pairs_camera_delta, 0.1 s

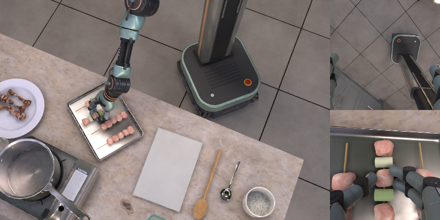R -293 18 1644, -50 50 71, -57 -80 17, 18, tips 0 -20 145, 12 14 146, -12 18 147. L 761 -463 1306, 0 33 94, -93 34 -12, 126, tips 0 75 145, 12 -74 147, -12 -74 147. Camera 1585, 0 -34 -94

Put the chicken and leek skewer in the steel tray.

R: position x=+0 y=+0 z=+1 rotation rx=-0.1 ry=+0.0 rz=+0.0 grip=-14 thumb thumb_x=+0 thumb_y=+1 thumb_z=-1 index index_x=+0 index_y=+0 index_z=+0 middle middle_x=+0 middle_y=-1 middle_z=-1 | L: position x=+0 y=-1 z=+0 rotation rx=-0.1 ry=+0.0 rz=+0.0
